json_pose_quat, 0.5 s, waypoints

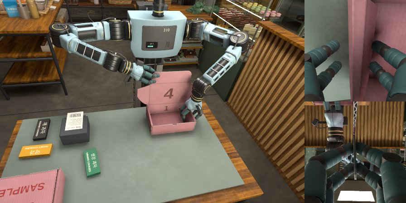R 369 -78 268, 2 91 -42, -100 1 -2, 0, tips 18 -7 129, 19 5 130, -19 5 130, -19 -6 130. L 454 116 40, 1 -11 -99, -3 -99 10, 45, tips 19 31 131, 19 -30 131, -19 -30 131, -19 31 131. Base. Camera 1073 -290 776, -71 21 -67, 22 97 7
{"right": {"position": [0.369, -0.078, 0.268], "rotation": [0.388, -0.597, 0.597, 0.371], "gripper": 0.000, "thumb": [0.018, -0.007, 0.129], "index": [0.019, 0.005, 0.130], "middle": [-0.019, 0.005, 0.130], "ring": [-0.019, -0.006, 0.130]}, "left": {"position": [0.454, 0.116, 0.040], "rotation": [0.053, 0.999, -0.013, 0.008], "gripper": 0.045, "thumb": [0.019, 0.031, 0.131], "index": [0.019, -0.030, 0.131], "middle": [-0.019, -0.030, 0.131], "ring": [-0.019, 0.031, 0.131]}, "base": [0.000, 0.000, 0.000]}

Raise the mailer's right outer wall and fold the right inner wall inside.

{"right": {"position": [0.369, -0.074, 0.264], "rotation": [0.383, -0.600, 0.598, 0.368], "thumb": [0.019, 0.018, 0.113], "index": [0.019, -0.035, 0.095], "middle": [-0.019, -0.034, 0.096], "ring": [-0.019, 0.033, 0.097]}, "left": {"position": [0.454, 0.120, 0.037], "rotation": [0.111, 0.994, -0.012, 0.006], "gripper": 0.038, "thumb": [0.018, 0.032, 0.132], "index": [0.019, -0.021, 0.131], "middle": [-0.019, -0.021, 0.131], "ring": [-0.019, 0.032, 0.131]}}
